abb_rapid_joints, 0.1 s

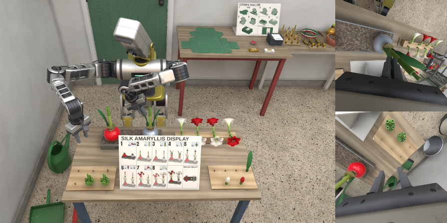R joints 117 48 -112 85 -72 90 -20, 495 -289 259, 0 0 -100, 80 -61 0, 36. L joints 121 -1 -105 103 120 -96 93, 307 15 241, 1 44 -90, 1 90 44, 4. Torso joints 333. Base. Camera 1371 68 1254, -73 5 -68, 5 100 3
T_ROB_R: MoveAbsJ [117.4,47.9,-112.2,84.5,-72.1,90.4,-19.6], vmax, fine, tool0;
T_ROB_R: g_MoveTo 36.3;
T_ROB_L: MoveAbsJ [121.3,-1.0,-105.2,102.7,120.1,-96.1,93.0], vmax, fine, tool0;
T_ROB_L: g_MoveTo 4.3;
Set_torso [333.2];
Set_base [0.0,0.0,0.0];

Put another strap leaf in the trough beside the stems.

T_ROB_L: MoveAbsJ [121.4,-0.8,-105.1,102.8,120.1,-96.0,93.0], vmax, fine, tool0;
T_ROB_L: g_MoveTo 0.2;
